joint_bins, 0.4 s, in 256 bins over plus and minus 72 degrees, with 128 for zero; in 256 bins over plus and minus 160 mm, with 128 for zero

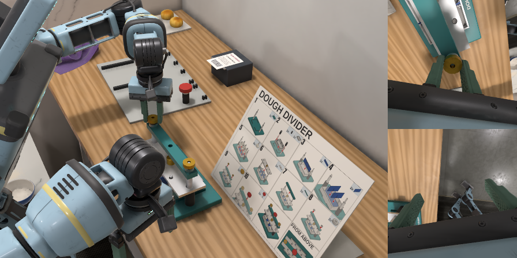R joints 141 64 -93 104 -76 104 -99, 468 -362 1058, 0 0 -100, -64 -77 0, 110. L joints 126 38 -85 116 99 -96 -17, 434 140 985, 0 0 -100, -99 11 0, 29. Torso joints 386. Base. Camera 577 -953 1789, -2 79 -61, 100 2 -1

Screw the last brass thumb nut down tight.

128 128 128 128 128 128 128 255 125 128 132 128 126 125 48 0 128 128 128 128
